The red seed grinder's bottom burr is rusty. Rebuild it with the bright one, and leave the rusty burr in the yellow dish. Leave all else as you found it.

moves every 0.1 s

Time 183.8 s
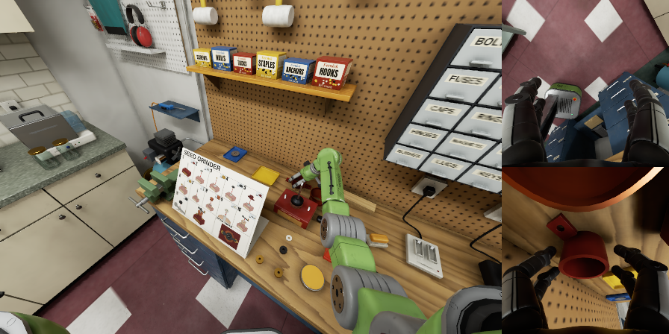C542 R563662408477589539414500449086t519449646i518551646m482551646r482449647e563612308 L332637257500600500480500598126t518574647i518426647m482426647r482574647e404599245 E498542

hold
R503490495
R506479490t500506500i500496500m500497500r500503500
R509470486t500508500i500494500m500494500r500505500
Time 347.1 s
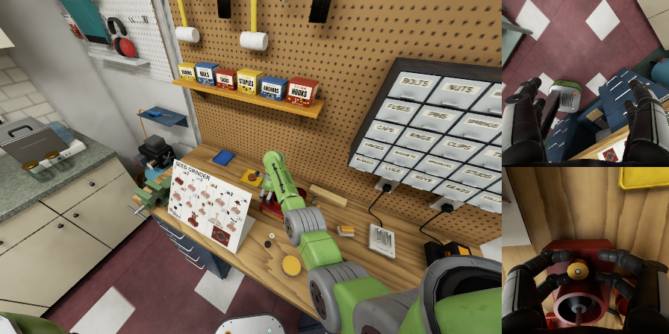C545 R523682383499600500552500585033t519475631i518525631m482521629r482474631e538613307 L331635248500600500474500597126t518574647i518426647m482426647r482574647e404594241 E494544

R493500507m500502501e495496507
R487499504m500505502e492496504
R490499509r500507499
R495499517m500503501r500508498
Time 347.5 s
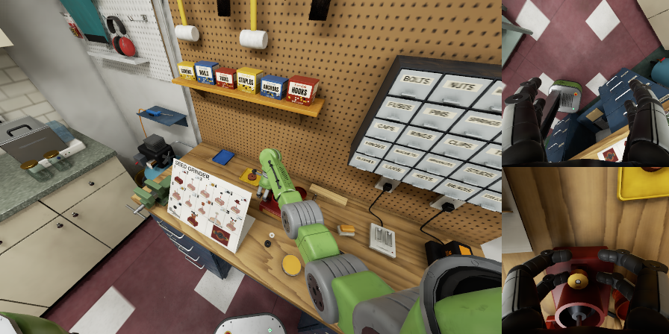C545 R519681386500600500552500585033t519475631i518525631m482524630r482468632e536610311 L331634248500600500474500597126t518574647i518426647m482426647r482574647e404593241 E494544

R495499515r500509498
R487499492r500512497
R478499466r500513496
R482499464r500505498
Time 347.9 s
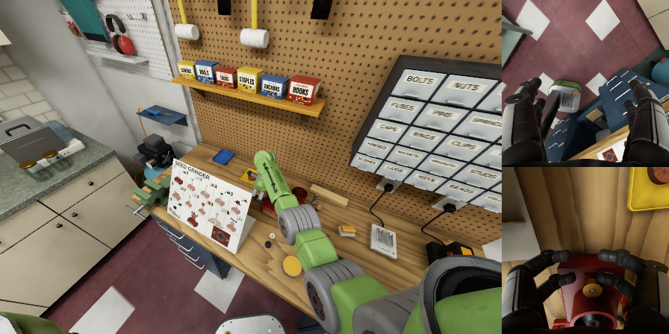C545 R512681379500600501552500585033t519475631i518525631m482526631r482479629e534611306 L331634247500600500474500597126t518574647i518426647m482426647r482574647e405593239 E494544

Rr500498501
Rr500496502
R503500497m500495498r500496501
Rm500494498
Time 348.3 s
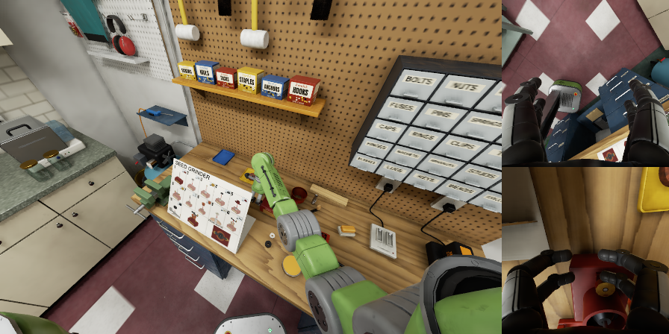C545 R511680378499600501552500586033t519475631i518525631m482529632r482476631e533612303 L331634247500600500474500597126t518574647i518426647m482426647r482574647e405593240 E494544

R504500498m500493498
R511500501m500493497
R519500504m500493497
R523500501
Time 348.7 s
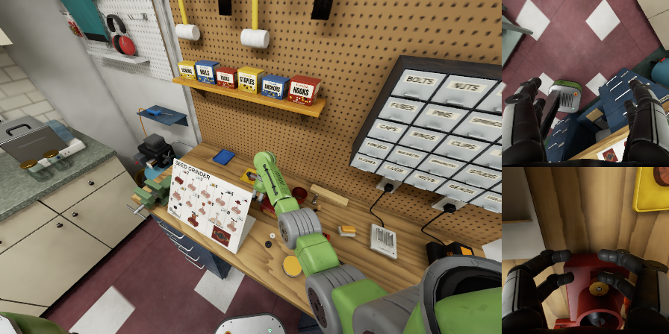C545 R514680380499600501551500586033t519475631i518525631m482526631r482475630e535612304 L331634247500600500474500597126t518574647i518426647m482426647r482574647e406593239 E494544

R523500494m500496498
R518501484
R511500478m500490497
R514501498
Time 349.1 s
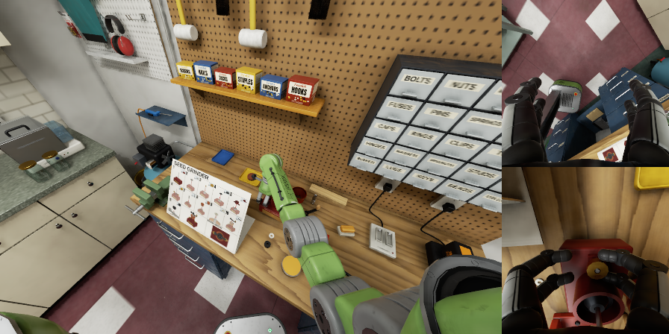C545 R519680376499600501552500586033t519475631i518525631m482531632r482475630e536615299 L331633247500600500474500597126t518574647i518426647m482426647r482574647e404593239 E494544

R521500527m500488496
R516500528m500490496
R498499512m500499500
R489500503m500504502r500505499
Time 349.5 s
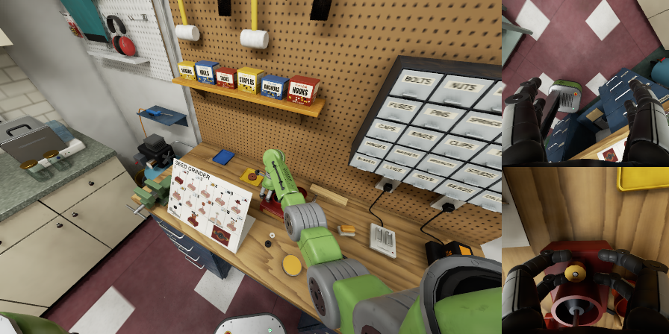C545 R522681384500600500552501585033t519475631i518525631m482519628r482470631e538610309 L331634248500600500474500597126t518574647i518426647m482426647r482574647e405593240 E494544

R487499506m500506503r500507499
R492499515r500507499
R496499520r500509498
R490499502r500511498
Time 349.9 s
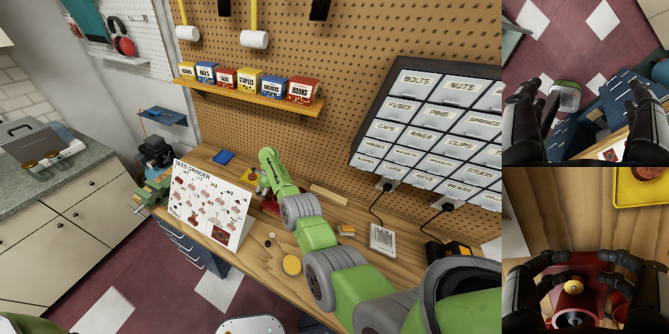C545 R518681389500600500553500585033t519475631i518525631m482524631r482469632e535606314 L331634248500600500474500597126t518574647i518426647m482426647r482574647e405594241 E494544

R480499472r500514497
R484500464r500508498
R503498482r500499500
R516499496m500498499r500496501
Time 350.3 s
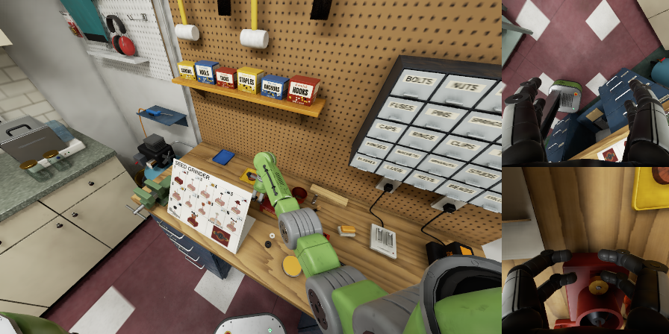C545 R514681380499600501552499585033t519475631i518525631m482531633r482479630e534611304 L331634247500600500474500597126t518574647i518426647m482426647r482574647e405593240 E494544

R520501496m500494497
R515501489m500492497
R509500481m500491496
R511500492m500489496r500499500
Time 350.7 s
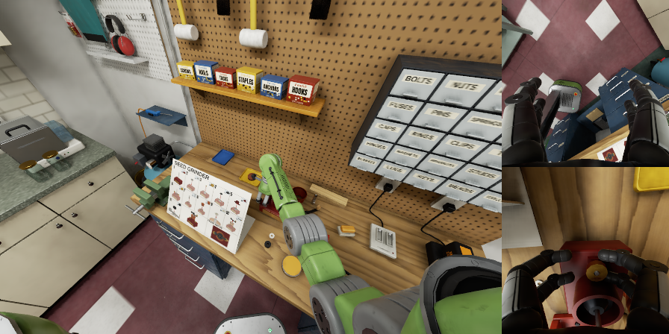C545 R519681375499600501552500585033t519475631i518525631m482532632r482476631e536613300 L331634247500600500474500597126t518574647i518426647m482426647r482574647e404593239 E494544

R520500520m500487496
R520500531m500488496
R503498518m500496499
R490500504m500503501
